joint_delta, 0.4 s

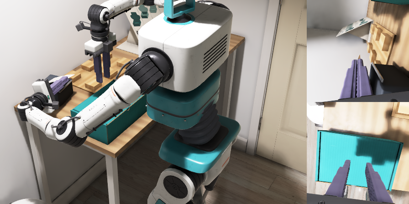R joints 95 7 -87 98 -85 93 -88, 373 40 199, 0 0 -100, -2 -100 0, 35. L joints 40 27 -44 57 -42 64 4, 573 50 123, 18 -98 -5, -26 0 -97, 0. Torso joints 369. Base. Camera -590 1180 1106, 44 -69 -57, -84 -54 0

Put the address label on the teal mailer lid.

L497512504532495486497501 B500500500
